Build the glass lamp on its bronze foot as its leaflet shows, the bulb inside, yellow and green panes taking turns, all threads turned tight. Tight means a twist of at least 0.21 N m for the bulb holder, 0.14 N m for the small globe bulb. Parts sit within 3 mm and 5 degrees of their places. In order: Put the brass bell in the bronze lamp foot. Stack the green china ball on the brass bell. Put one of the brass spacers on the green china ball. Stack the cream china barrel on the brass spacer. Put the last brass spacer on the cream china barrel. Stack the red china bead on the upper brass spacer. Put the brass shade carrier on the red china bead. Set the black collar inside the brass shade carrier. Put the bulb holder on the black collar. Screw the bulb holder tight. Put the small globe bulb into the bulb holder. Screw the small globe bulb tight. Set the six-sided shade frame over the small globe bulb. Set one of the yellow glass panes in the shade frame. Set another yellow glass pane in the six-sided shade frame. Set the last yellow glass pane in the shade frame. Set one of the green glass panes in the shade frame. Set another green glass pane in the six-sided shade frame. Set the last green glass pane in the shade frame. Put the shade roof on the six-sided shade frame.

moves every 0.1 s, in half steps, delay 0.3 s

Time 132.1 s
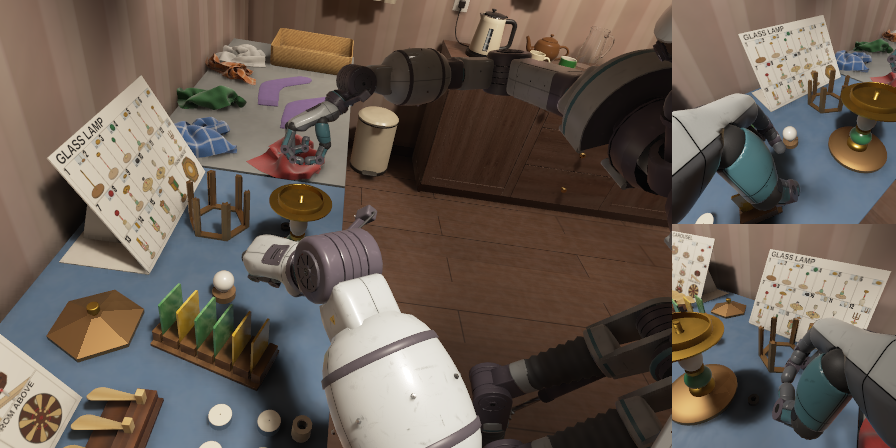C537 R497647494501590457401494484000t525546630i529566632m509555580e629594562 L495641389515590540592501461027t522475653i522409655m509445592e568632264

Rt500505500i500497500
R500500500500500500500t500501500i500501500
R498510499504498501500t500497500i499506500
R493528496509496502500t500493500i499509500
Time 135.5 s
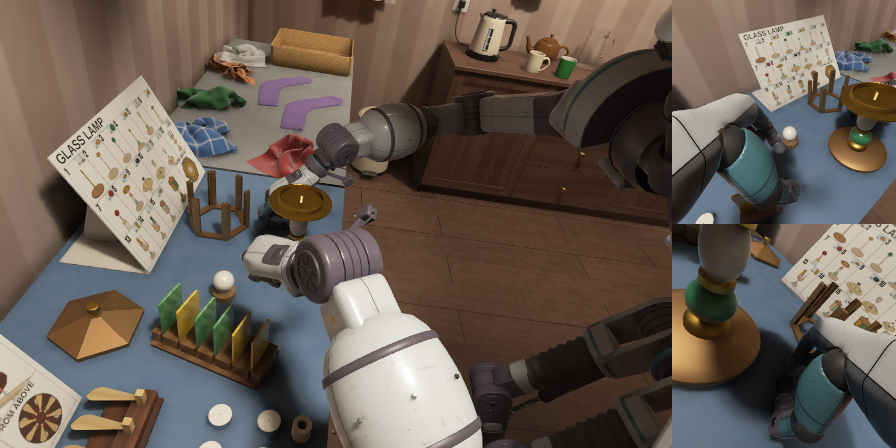C537 R489686479496600499407495464015t524533633i526583635m509554593e612621549 L495641389515590540592501461027t522475653i522409655m509445592e568632264

Rt500500501i500498500
Rt501500500i500499499m500500499
Rt501502499i501497498m500500496
hold
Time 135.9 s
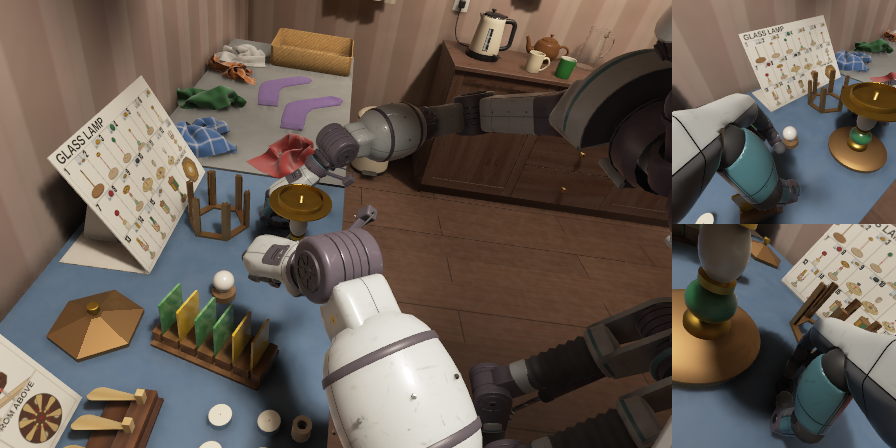C537 R489686479496600499407495464011t524535633i526578636m509554593e612621549 L495641389515590540592501461027t522475653i522409655m509445592e568632264

Rt501504499i501496499m500500496
Rt500503499m500500496
Ri500495499m500500496
Rm500500496
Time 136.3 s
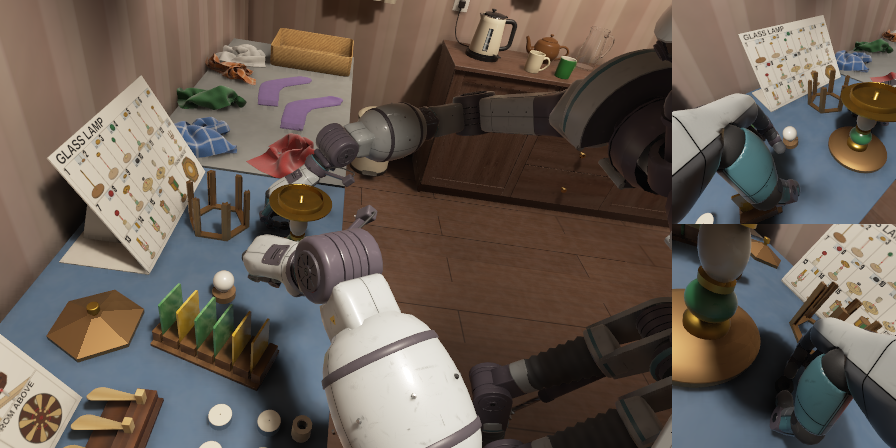C537 R489686480496600499407495464010t524536633i527577635m509554589e612621549 L495641389515590540592501461027t522475653i522409655m509445592e568632264

Rm500500496
R500502500
R500496500m500500496
R500488500
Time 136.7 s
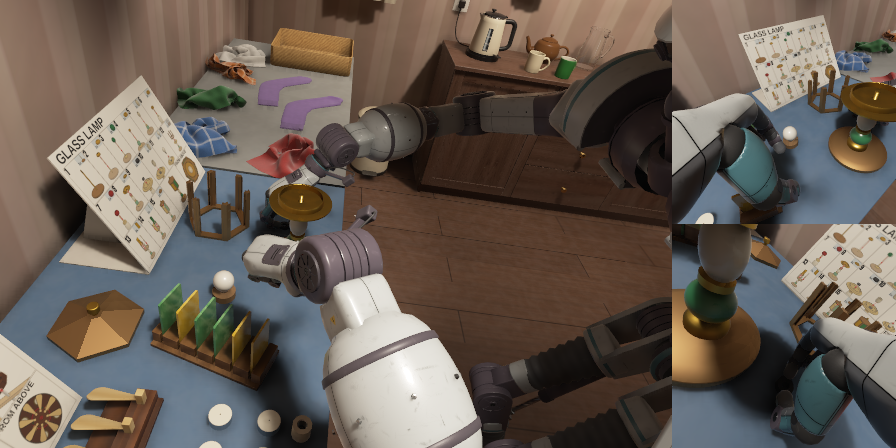C537 R489686479496600499407495464009t524536633i526577635m509555584e612621549 L495641389515590540592501461027t522475653i522409655m509445592e568632264

R500482500m500501498
R500478500t500501500i500498499m500501500
R500476500m500500503
R499476502m500499504
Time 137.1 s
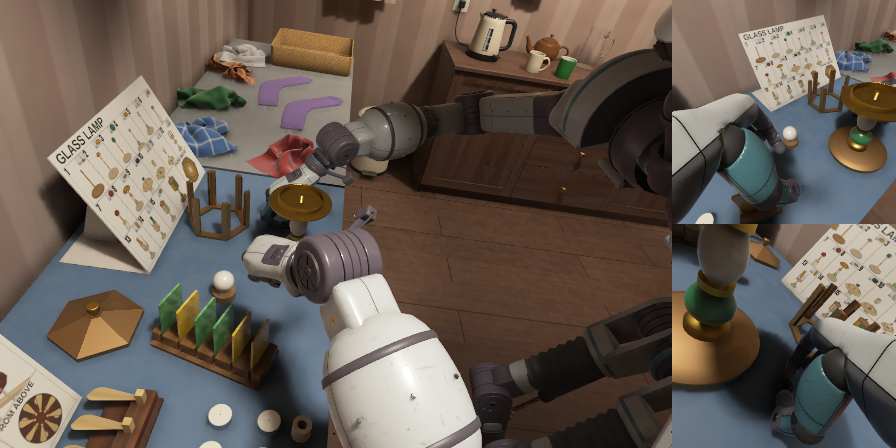C537 R489684479496600499407495464009t524536633i526577636m509555580e612621549 L495641389515590540592501461027t522475653i522409655m509445592e568632264

R501486502m500499504
R500494500499498498500
hold
hold
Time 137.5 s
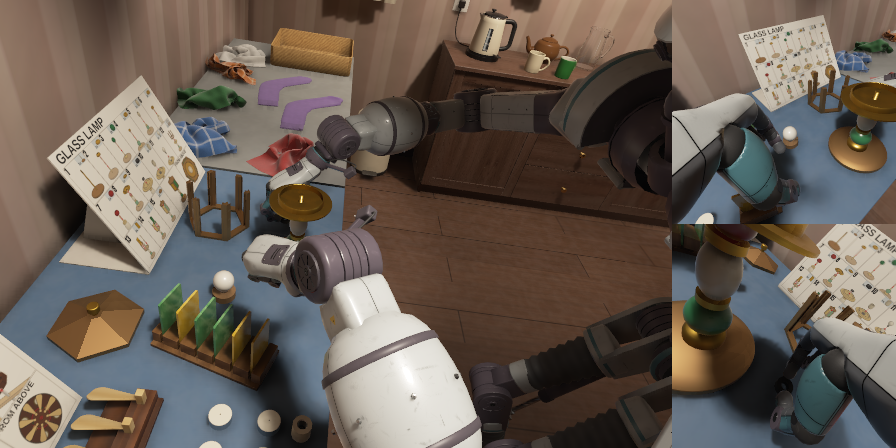C537 R489680480495600499407495464010t524536633i526577636m509554583e612619550 L495641389515590540592501461027t522475653i522409655m509445592e568632264

hold
R500486500
R500470500500496500500
R499454498500494500500
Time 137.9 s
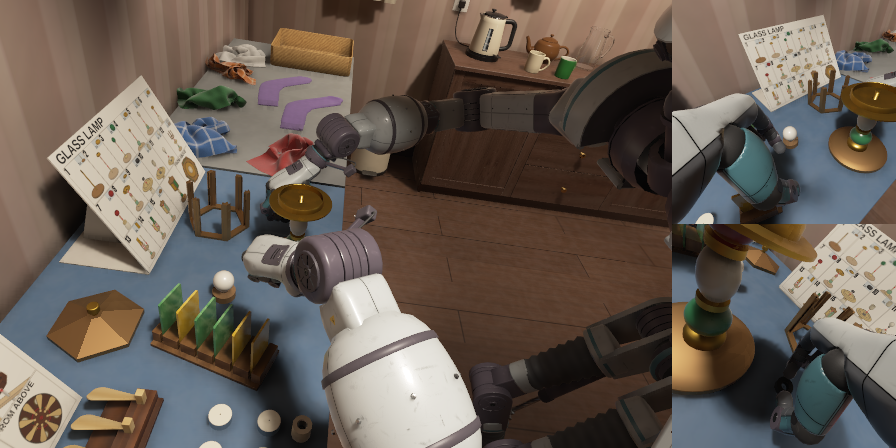C537 R489680479496600498407496463010t524536633i526577636m509554584e612619550 L495641389515590540592501461027t522475653i522409655m509445592e568632264

R501446496500492500500
R501438496500490500500
R499430498500488500500
R501428498500488500500
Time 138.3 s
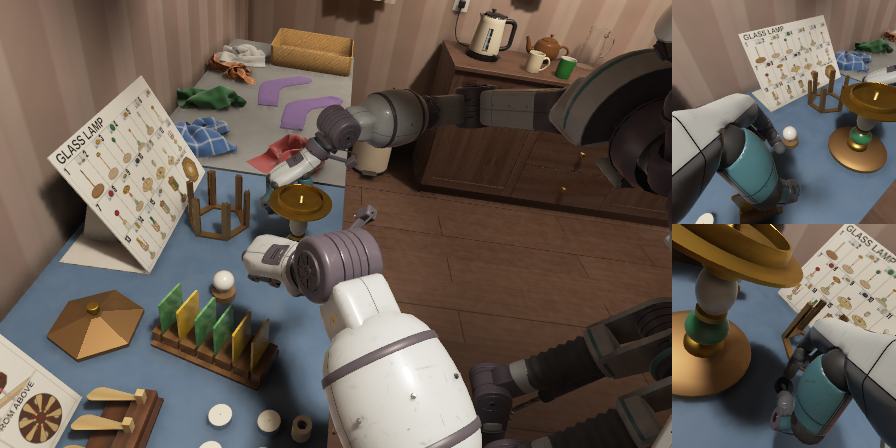C537 R489673479496600498408496461010t524536633i526577636m509554584e611617551 L495641389515590540592501461027t522475653i522409655m509445592e568632264

R501424496500490500500
R500426492499488498500
R499426490499488498500e483474505
R500428487499488498500
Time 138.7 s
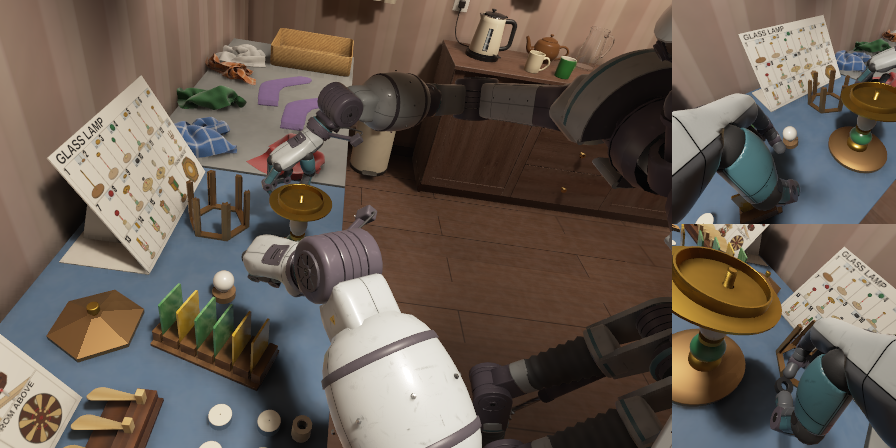C537 R489659479496600498411495454010t524536633i526577636m509554584e610612553 L495641389515590540592501461027t522475653i522409655m509445592e568632264

R501428483500488500500
R503434474498486501500
R504442465498486501500
R505460453499486498500
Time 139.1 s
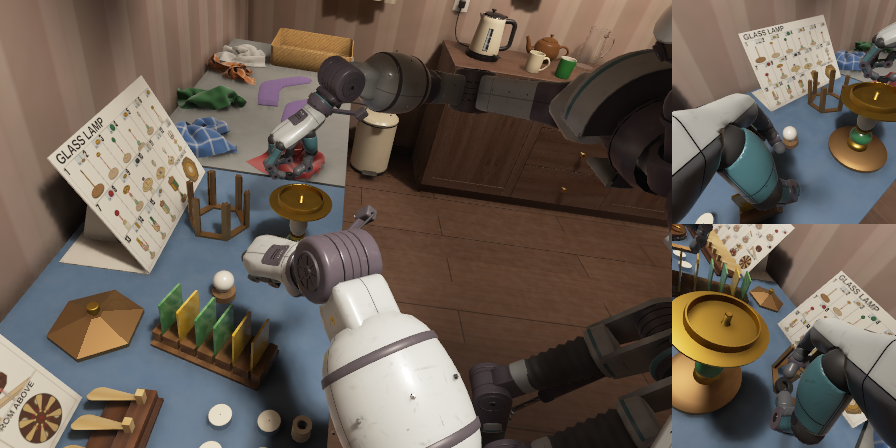C537 R489644476496600498415496447010t524536633i526577636m509554584e607607553 L495641389515590540592501461027t522475653i522409655m509445592e568632264

R503478441499488498500
R503494439500490500500
R504498444500492500500
R506500457500494500500
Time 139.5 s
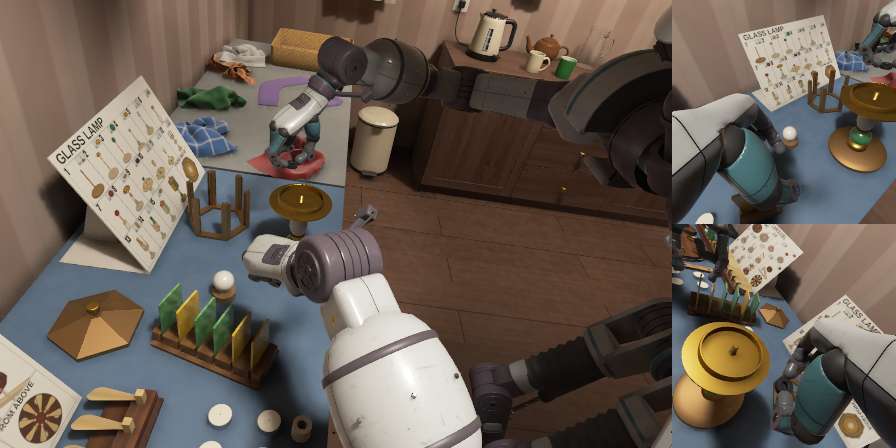C537 R490634469497600497421496439010t524536633i526577636m509554584e602607552 L496641389515591540592501461027t522475653i522409655m509445592e568632264

R505500467500494500500
R503500480
hold
hold
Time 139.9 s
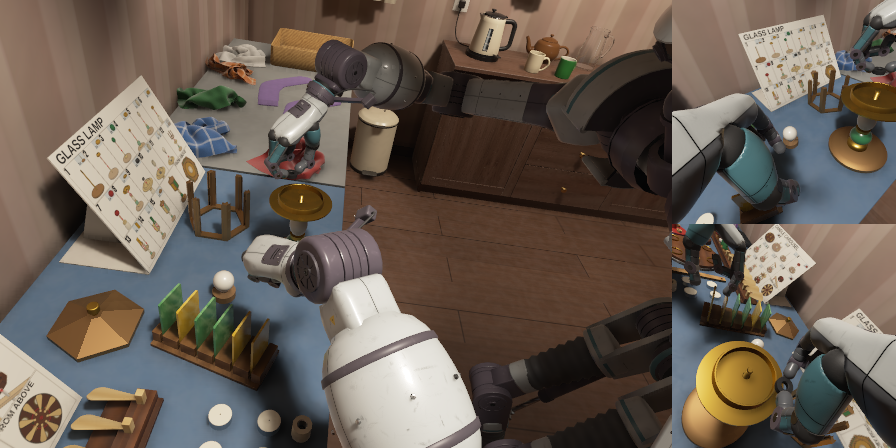C537 R491634458497600497424496435010t524536633i526577636m509554584e595610548 L495641389515591540592501461027t522475653i522409655m509445592e568632264

hold
R512504486499500496500
R524506468500500492500
R529508458501500489500
R526510461501500489500
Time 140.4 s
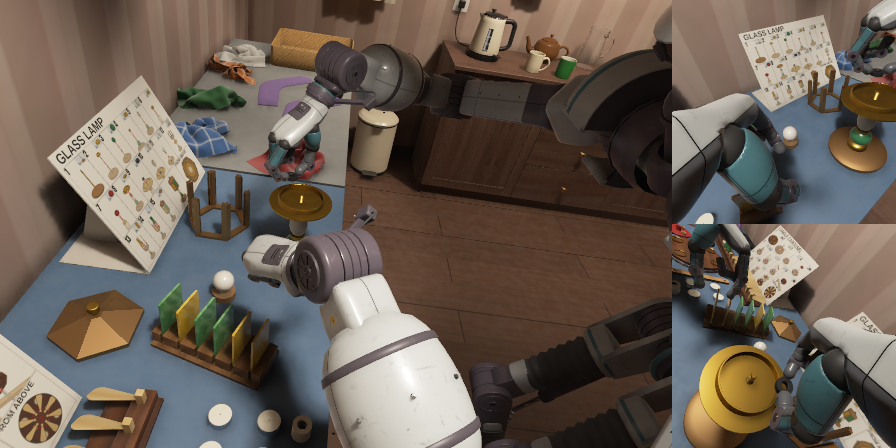C537 R491634456497600497425496434010t524536633i526577636m509554584e594611547 L495641389515591540592501461027t522475653i522409655m509445592e568632264

R517514474
R509518489
R502520499
R502520499
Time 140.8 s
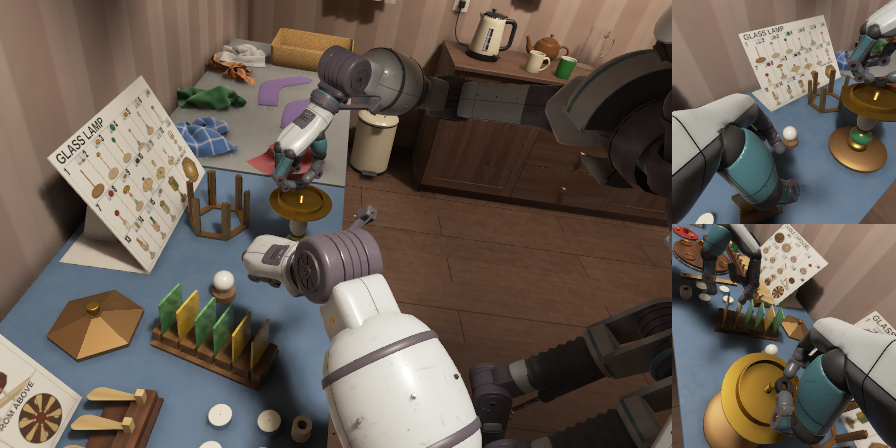C537 R496635450503600497425500434010t524536633i526577636m509554584e591612545 L495641389515591540592501461027t522475653i522409655m509445592e568632264

R500512500e502496501
hold
hold
hold
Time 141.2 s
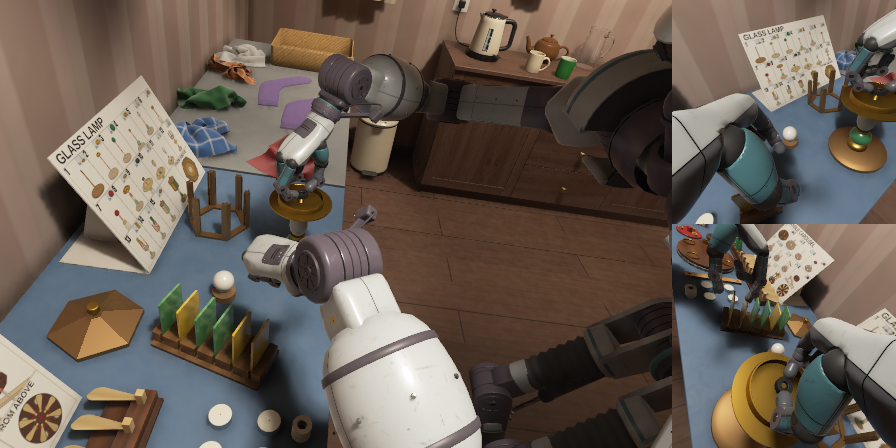C537 R497639448504600497425501434010t524536633i526577636m509554584e591614544 L495641389515591540592501461027t522475653i522409655m509445592e568632264

hold
hold
hold
hold
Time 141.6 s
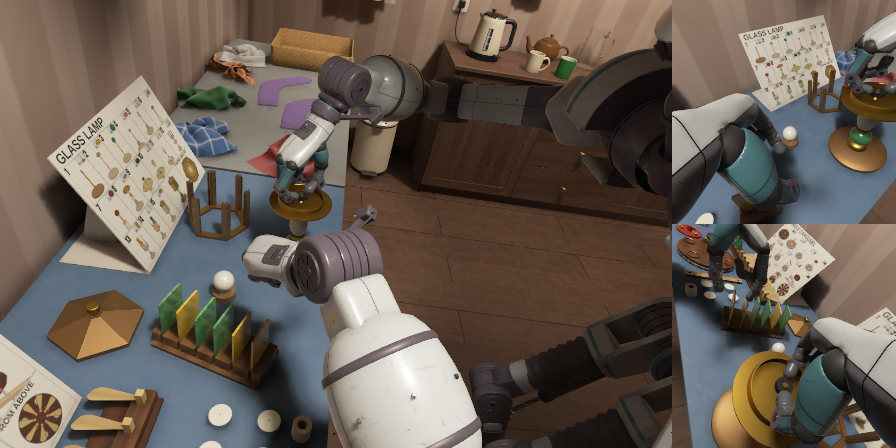C537 R497639448504600497425501434010t524536633i526577636m509554584e592613545 L495641389515590540592501461027t522475653i522409655m509445592e568632264

Lt499502500i500498500m500500501
Lt499510502i501491502m499499514
Lt500522502i505476502m498488538
Lt500532499i508473500m497456555
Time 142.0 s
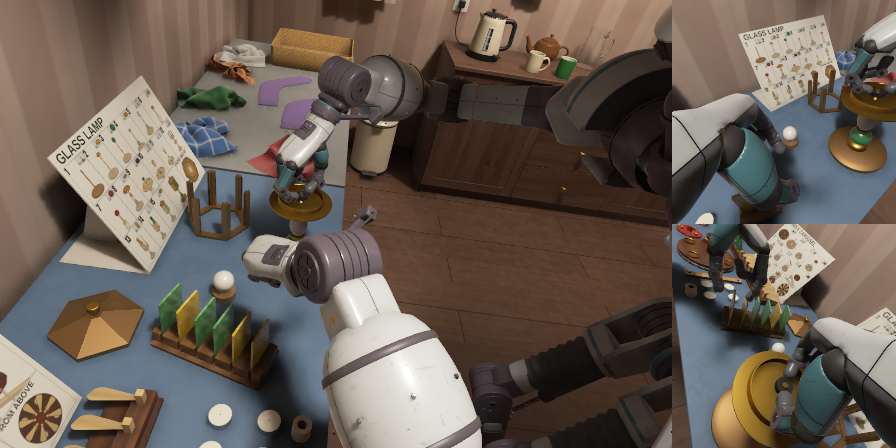C537 R497639448504600497425501434010t524536633i526577636m509554584e592613545 L495641389515590540592501461027t522475653i522409655m509445592e568632264

Lt501525498i508477498m501434543
Lt500517497i507487498
Li504492498m503470502
Li502496499m501485500
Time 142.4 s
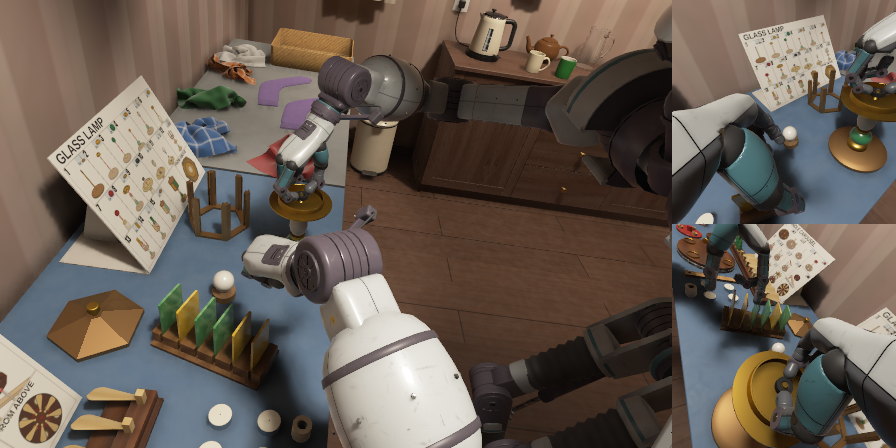C537 R497639448504600497425501434010t524536633i526577636m509554584e592613545 L495641389515590540592501461068t521496655i527386657m507431634e568632264

hold
Rm500500501 Lt500495501i501500500m500502500
Rt500501500i500499500 L508504483496490499500t500492501i500505501m500509500
Rt500499500i500501500m500500499 L517512459489474499500t500489501i500509501m500512500
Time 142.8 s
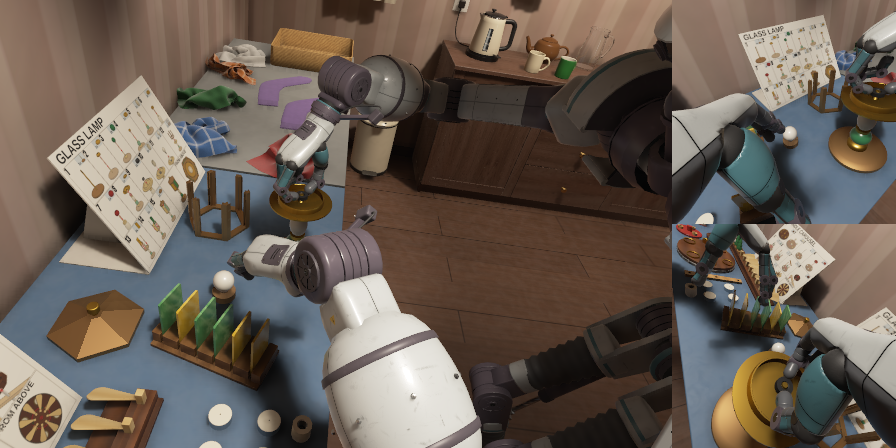C537 R497639448504600497425501434010t524536633i526577636m509554584e592613545 L495641389515590540592501461119t521513652i533372654m509374654e568632264

Rm500500499 L530520433483456499500t500490500i500510500m500511500
Rt500499500i500501500 L539526413477442501500t500490500i500510499m500511500
Rt500499500i500501500 L544530401475436499500t500490500i500509499m500511500
Rt500497500i499505500m500500503 L543532398472434498500t500489500i500509500m500511500
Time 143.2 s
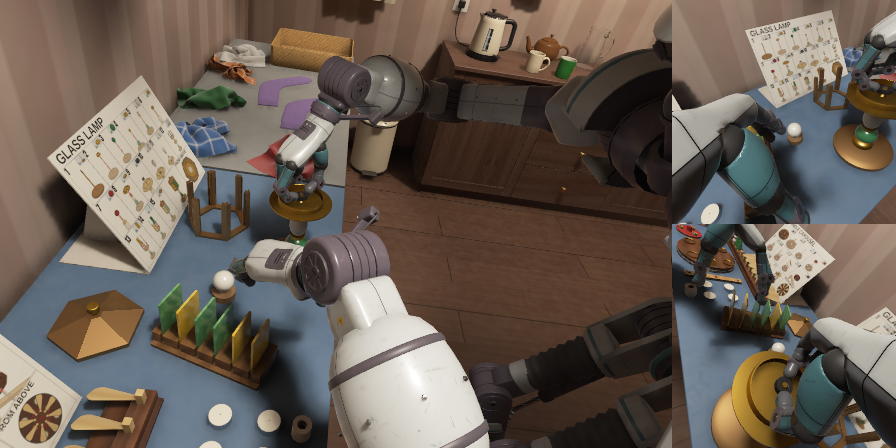C537 R497639448504600497425501434010t524535634i526577636m509554585e592613545 L497642385513592538595500469106t521505653i534377655m509380654e570631261

R500486500i499505500m500500506 L541538400472432496500t500489500i500510500m500511500
R498466501t500499500m500500506 L540542403471432494500t500489500i500511500m500511500e508508500
R493458519m500500505 L537548408472432491500t500490500i500511500m500511500e502514508
R486464544t500501500 L535550408474434489500t500491500i500510500m500505500e502518512
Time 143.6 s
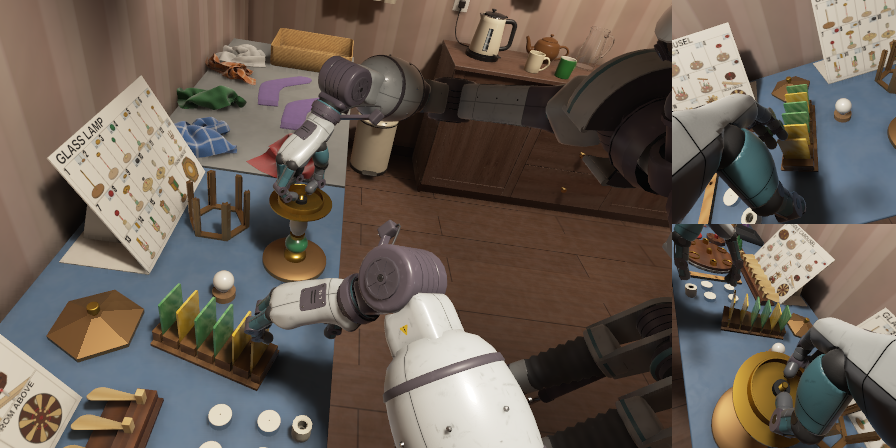C537 R497639448504600497425501434013t524533634i526580636m509554585e592613545 L504648366500596527599497511079t521492653i534390654m509394654e579631254

R478478573 L529546429478446488500t500498500i500505500m500504500e484486501
R474492587m500500501 L521534450483460491500t500498500i500505500e459432481
R468500597 L509520466488474493500t500501500i500501500m500501500e453414476
R468502601 L504510480493486496500t500491499i500504500m500504499e471446486
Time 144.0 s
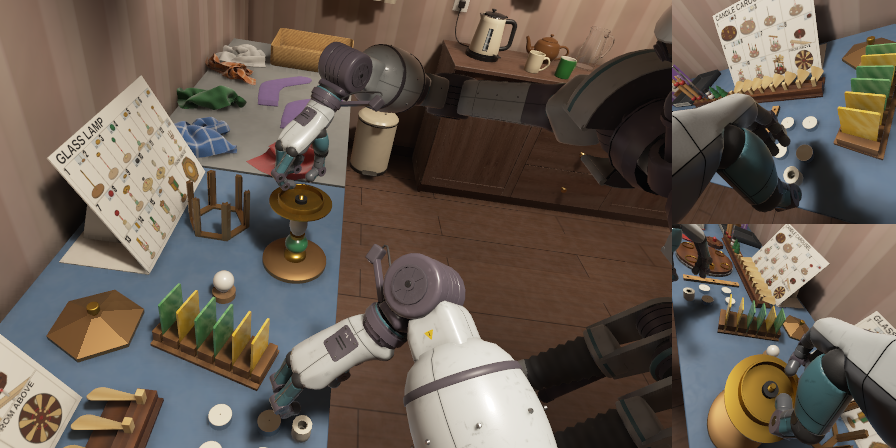C537 R496632452504600497425501434016t524532634i525583636m509554592e592610546 L511657346496599509584498555053t521479653i534404654m509407654e582634254

R467500606 Lt500498500i500501500m500500501
R467498606 Lt500495500i500503500m500502500
R465498606 L498500501t500502500i500499500m500498500
R465500606 Lm500499500
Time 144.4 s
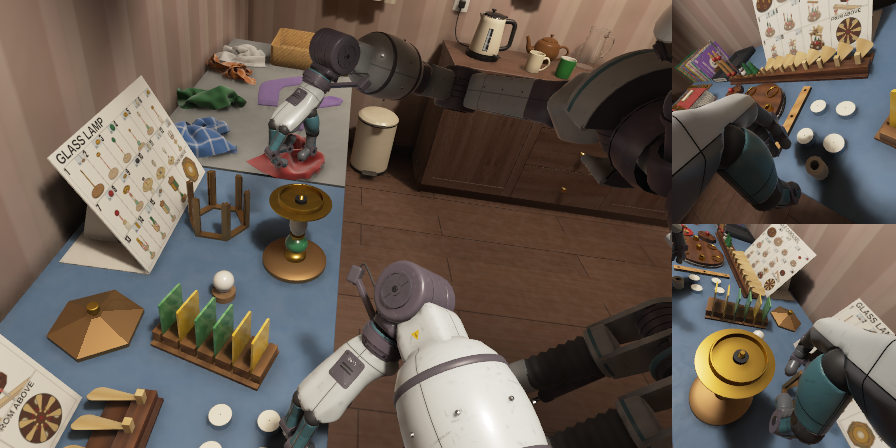C537 R490632471504600497425501434016t524533634i525583636m509554593e597606550 L514663338499600501570500571047t521476653i534408654m509409654e576622250

R465502608e504486505 Li500499500
R467502608e501486504 L500500500
R467500606e494488500
R466500604
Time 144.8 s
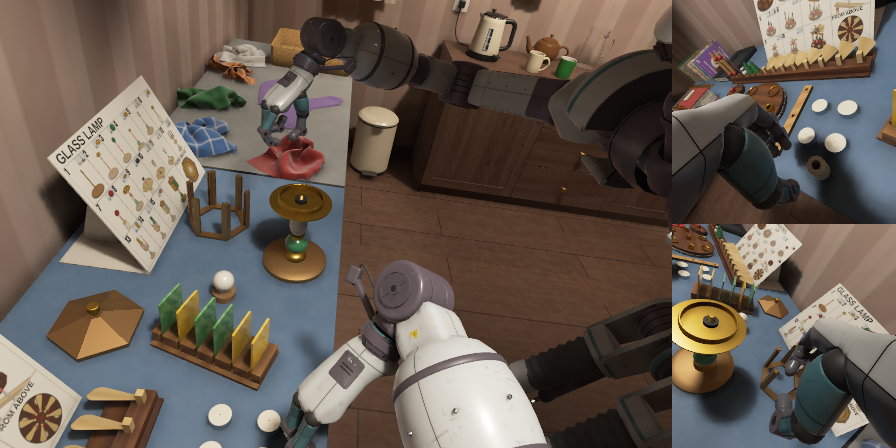C537 R483631492504600497425501434016t524533634i525583636m509554593e600604552 L514663338500600500570500571045t521474653i534409654m509409654e575622251

R469500593
R477502571
R486500544
R493500519
